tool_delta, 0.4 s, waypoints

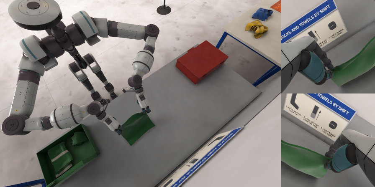R -217 985 178, 27 94 -19, 63 -32 -71, 0, tips 19 48 154, 31 63 155, 5 63 154. L -37 989 309, 11 94 -31, -48 33 82, 0, tips 22 -40 152, 30 -61 154, 5 -56 153. Base. Camera 1988, -6 90 42, 100 7 0

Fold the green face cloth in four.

R503467508499500500500t506535485i498478490m501489495 L502533507502500500500t503471489i499520490m502506497 B500500500
